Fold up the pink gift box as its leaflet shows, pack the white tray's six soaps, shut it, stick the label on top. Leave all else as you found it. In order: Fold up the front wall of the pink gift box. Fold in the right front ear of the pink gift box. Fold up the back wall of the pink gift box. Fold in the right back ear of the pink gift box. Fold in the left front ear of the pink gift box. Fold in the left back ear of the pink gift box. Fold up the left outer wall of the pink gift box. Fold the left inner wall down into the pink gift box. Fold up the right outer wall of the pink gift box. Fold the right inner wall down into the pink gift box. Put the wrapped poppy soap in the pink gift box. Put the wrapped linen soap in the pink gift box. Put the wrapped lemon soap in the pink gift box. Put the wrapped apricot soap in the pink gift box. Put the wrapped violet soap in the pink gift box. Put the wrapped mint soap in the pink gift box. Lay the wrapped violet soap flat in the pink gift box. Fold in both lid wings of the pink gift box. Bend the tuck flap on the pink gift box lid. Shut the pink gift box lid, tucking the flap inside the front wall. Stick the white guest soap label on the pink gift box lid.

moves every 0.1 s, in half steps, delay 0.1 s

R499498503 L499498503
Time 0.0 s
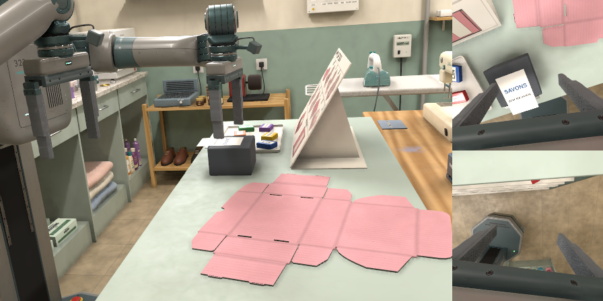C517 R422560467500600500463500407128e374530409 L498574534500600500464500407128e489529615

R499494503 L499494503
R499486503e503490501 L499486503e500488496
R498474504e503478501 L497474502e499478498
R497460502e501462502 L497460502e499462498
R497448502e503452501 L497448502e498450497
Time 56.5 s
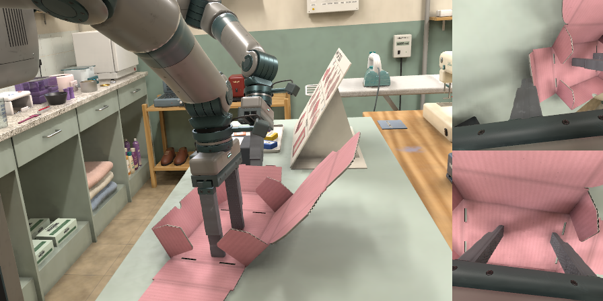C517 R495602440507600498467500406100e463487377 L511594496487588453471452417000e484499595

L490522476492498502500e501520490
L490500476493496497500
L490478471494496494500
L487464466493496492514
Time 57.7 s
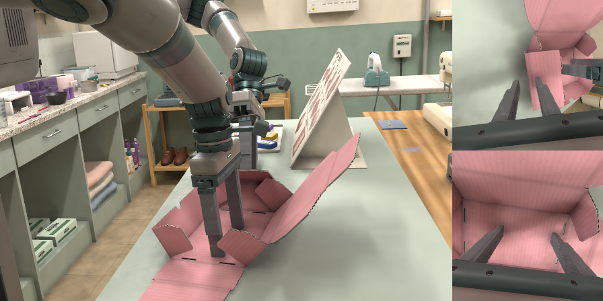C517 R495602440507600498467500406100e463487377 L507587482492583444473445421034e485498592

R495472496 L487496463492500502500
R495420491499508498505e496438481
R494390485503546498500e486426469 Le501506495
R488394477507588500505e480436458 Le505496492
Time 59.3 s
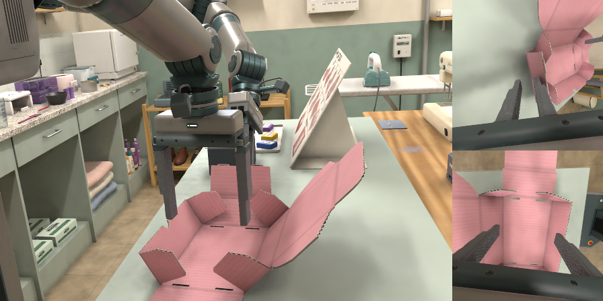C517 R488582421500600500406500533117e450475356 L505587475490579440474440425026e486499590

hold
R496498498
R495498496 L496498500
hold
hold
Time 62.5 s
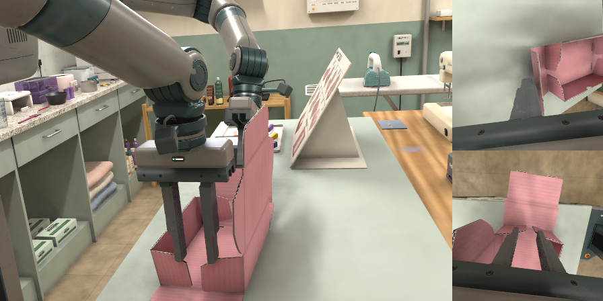C517 R484588401502600500403502526038e438478343 L504590476488589456477454414000e492495580

hold
L500510493494500501500
L500520488489498502500
L497522479486496499500
L493514472486494497514
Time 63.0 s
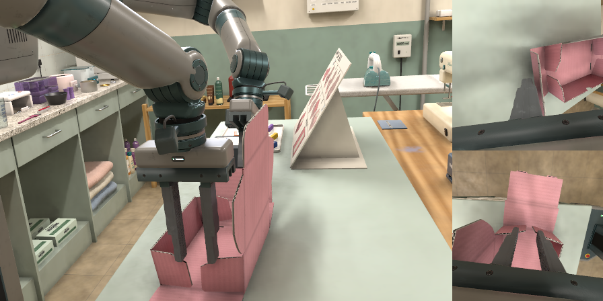C517 R484588401502600500403502526038e438478343 L504592475488588454477452415000e491497580

L493504476490496494509
L496492481494496494500
L496484481497496495500
L493478476499496494516e509484488
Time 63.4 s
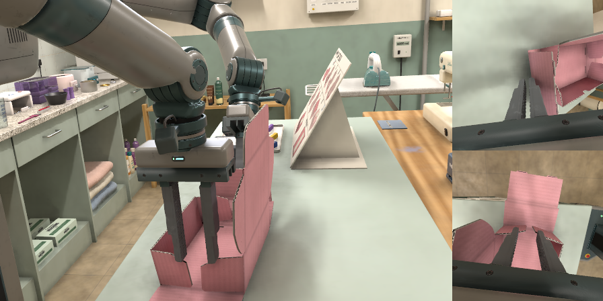C517 R484588401502600500403502526038e438478343 L503593472491585448478447418008e490500581

L492476470499496494500
L490476464497498495524
L490480459495498499500
L488484456489500502500
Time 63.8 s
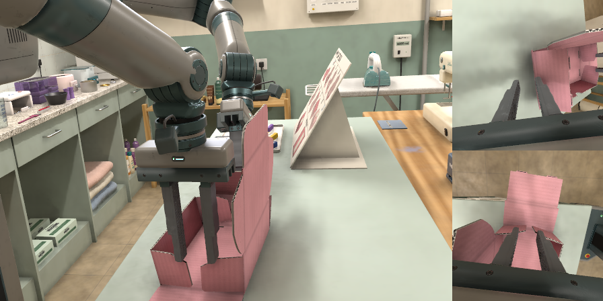C517 R484588401502600500403502526038e438478343 L502589468496584446478447418033e491497580

L486488450488500503500
L485492448488500503500
L487496452490500503500
L490498459492500502506
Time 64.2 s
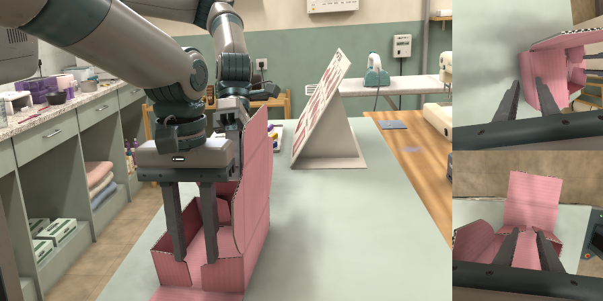C517 R484588401502600500403502526038e438478343 L500586458495580440479441422033e492501576

L490504464
L490510468500500500511e510506466
L500514472519500496500
L508514479539500491494
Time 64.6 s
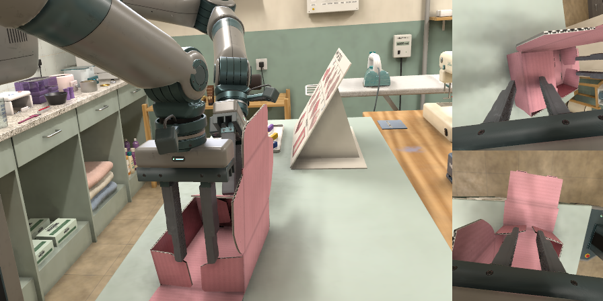C517 R484588401502600500403502526038e438478343 L498587453494579439480439424050e493502573

L519516484556500485500
L523522491566500482495
L522532494569500480500e528450332
L522540494569500480494
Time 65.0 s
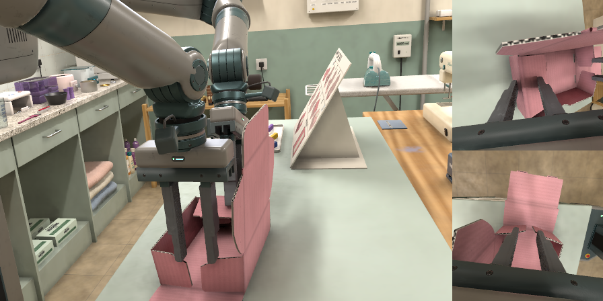C517 R484588401502600500403502526038e438478343 L500589451500593462476463410040e499495554

L517548501561500482500
L511550503549500485500
L506540506531500489500
hold
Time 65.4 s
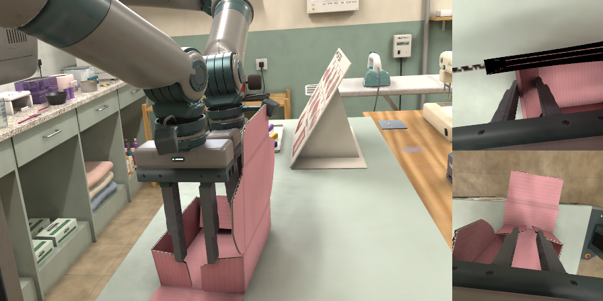C517 R484588401502600500403502526038e438478343 L502596450509600500474502404035e500491526

L501512506501500497500
L501506509496498500490
L503502512492498502490
L502498511489500502482
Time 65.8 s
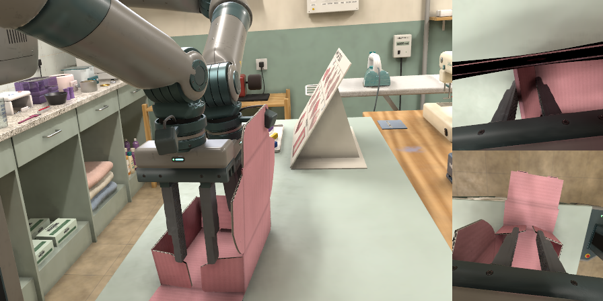C517 R484588401502600500403502526038e438478343 L503598452512599504474507404027e500492524

L502498511489500502500
L499498503492500502492
L499498503497500502493
L500500500498500501495
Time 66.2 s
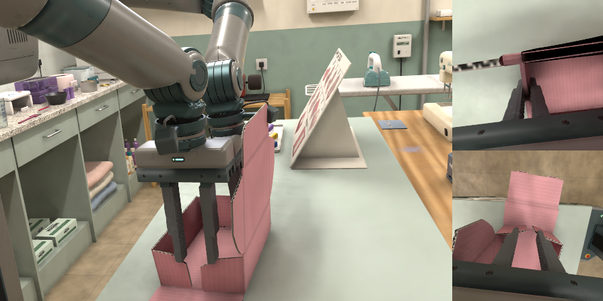C517 R484588401502600500403502525038e438478343 L503598453510599498474501404011e500492530

L500500500500500500495
hold
hold
hold
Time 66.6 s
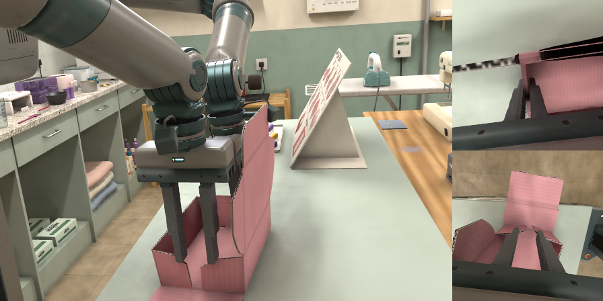C517 R484588401502600500403502525037e438478343 L503598453510599497473500404009e500492530

hold
R494500501
R493476504
R492458514 L499498498500498500500
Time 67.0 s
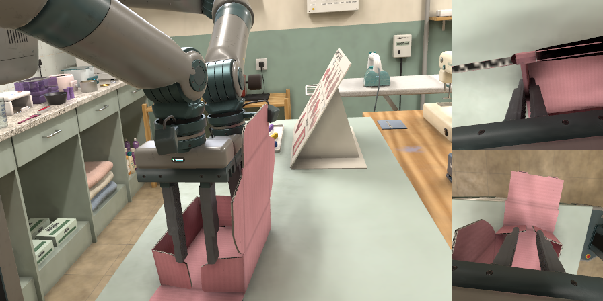C517 R484588401502600500403502525038e438478343 L503598453510599497473500404008e500492530

R493444527501502502496 L498498501
R493450551504508495500e512474512 L497498511
R495466573509514488492e511490510 L501498521
R500480598517520481500e514508512 L505498536500498500500e502494527
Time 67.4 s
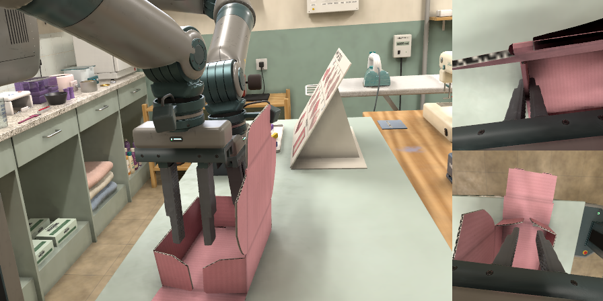C517 R484580405502600501404501527036e438474343 L504598453510599498474500403008e500492530

R504488616523522477495e516526516 L509500550e502492538
R510490634527524475500e526536524 L514498566500496500500e501488553
R516494649530524475494e536552537 L514502578500494500500e500492567
R522494659531524474500e543566549 L516500593500494500500e498492583
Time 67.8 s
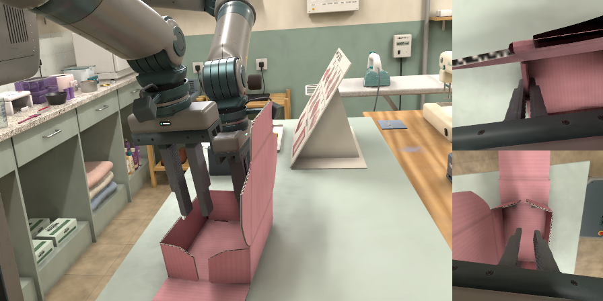C517 R484578423515598511409509540026e441476346 L505598460510599498475500403008e501491537

R528494667532522476495e547578560 L518498601500494500500e495488589
R530494671533522478500e548586569 L520498604500494500500
R532496672536520479495e543596577 L519498603500492500500
R531496665537520480500e533608578 L516498597
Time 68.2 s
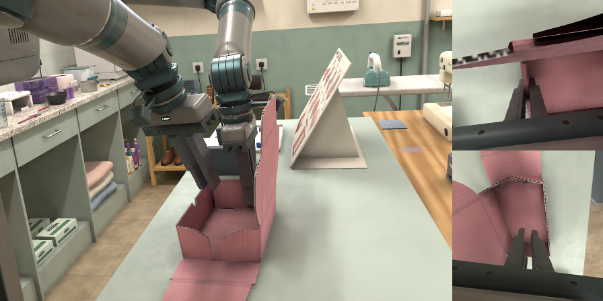C517 R489577451531592526417513554015e449488356 L509598477510599498479500402008e500489552

R528496660539520479500e523614577 L517498590500494500500
R522496647540520481500 L514498578500494500500
R520496635541520483491 L511500566
R517496615536516486500e491606563 L507500547
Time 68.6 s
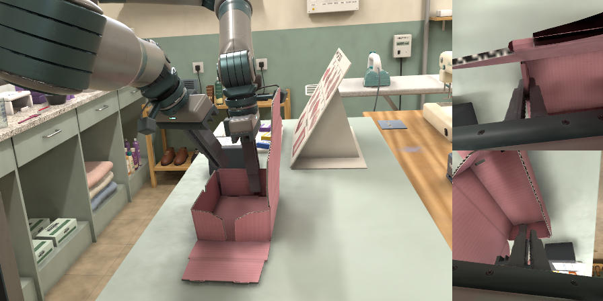C517 R494576480544580540425508566009e455506370 L512598493510599498483500402008e497487567

R512498595528514488500e490588557 L502498531500498500500
R506498561518508491500e493554539 L500498516
hold
hold
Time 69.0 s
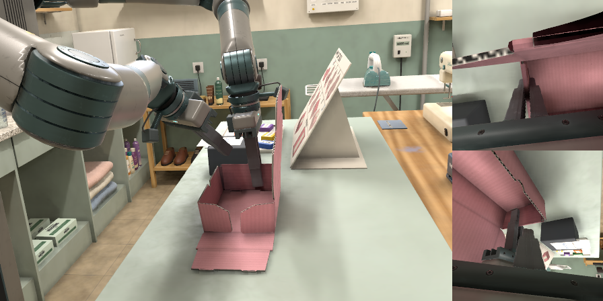C517 R497576498553569549432500573000e454522380 L513598500510599498484500401008e496486573

hold
hold
hold
hold
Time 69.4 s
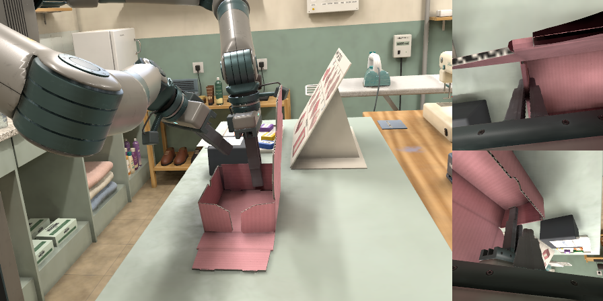C517 R497576498554568550432500573000e453523381 L513598500510599498484500401008e496486573

hold
L495496499
hold
hold
L497498499
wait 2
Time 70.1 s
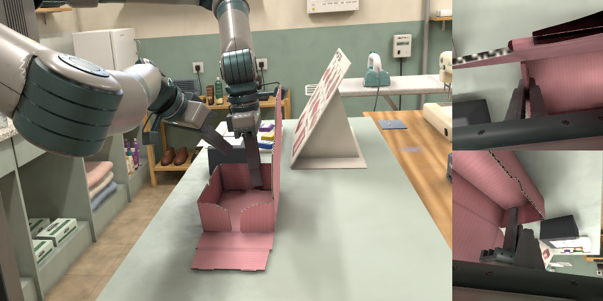C517 R497576498554568550432500573000e453523381 L513598500510599498484500401008e496486573

R512512516 L501508497
R522524529498500501500 L503516498
R522536529
R514538515 L500516500
R504536500e498524504
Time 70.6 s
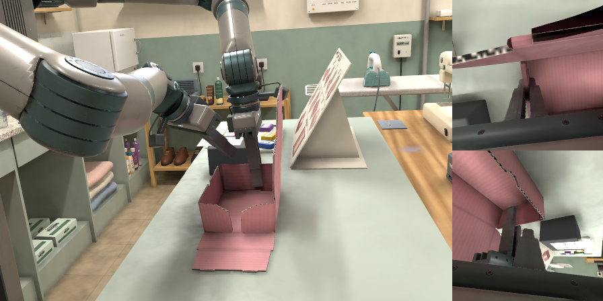C517 R500580503553569549432500573000e454526386 L513598500510599498484500401008e496487572

R499532491e494520494
R497528488e493518492
R497532488e489516493
R497532488e492512495
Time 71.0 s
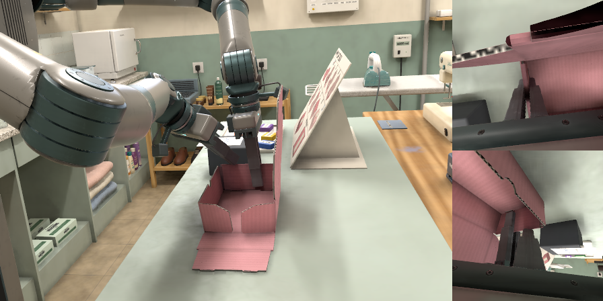C517 R500583502554567550432500573000e453528385 L513598500510599499484500401008e496487573

Re496508500 L500516500500500500515
hold
L502514499500500500496
R498530489494502506500
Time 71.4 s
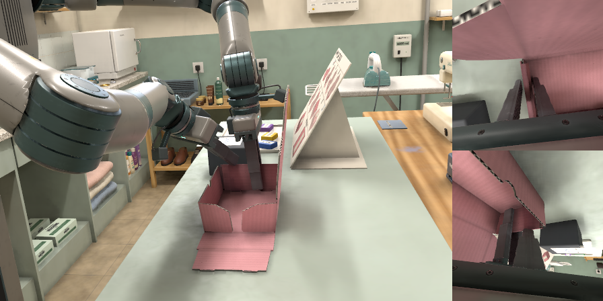C517 R500584502555566552431500573000e452530384 L513600500510599499484501401023e496489572

hold
hold
hold
hold
L498496501500500500511
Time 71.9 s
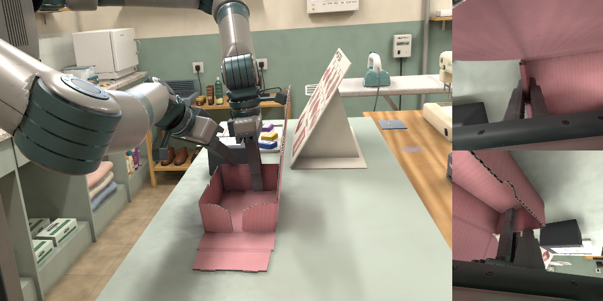C517 R500584502554566552431499573000e452530384 L513601500510599499484500401011e496489572

hold
hold
hold
L499494498
L499466498
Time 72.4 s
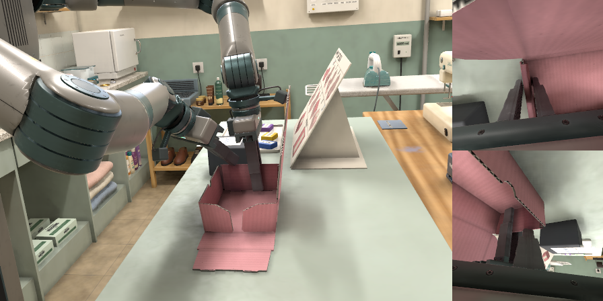C517 R500584502554566552431499573000e452530384 L513600500510599499484500401022e496489572

L499434498501500502500
Re502502508 L498408501502500511500e499442510
Re502502508 L498404504503500521500e500438504
L499432510502500520500
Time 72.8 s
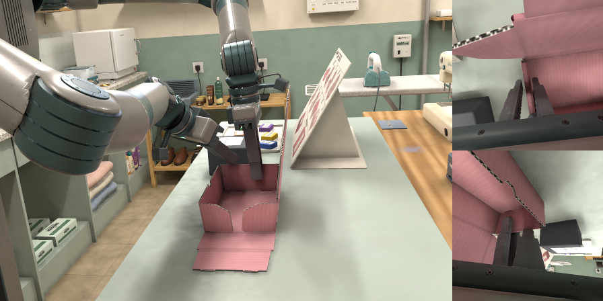C517 R500584502555566552431499573000e452530384 L513589500507600499484500401022e495480574

L499468514
L499506514
L500528507
L499536503
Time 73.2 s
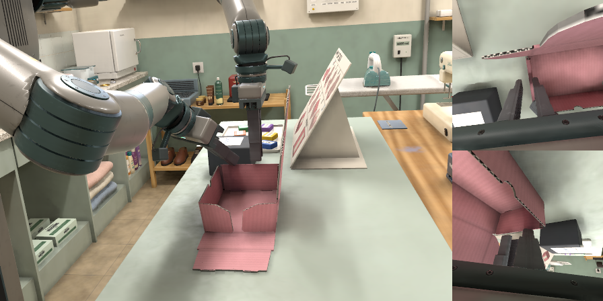C517 R500584502554566552431499573000e452530384 L513583502500600500484500401022e495478576

L500532500
L500530500
hold
hold
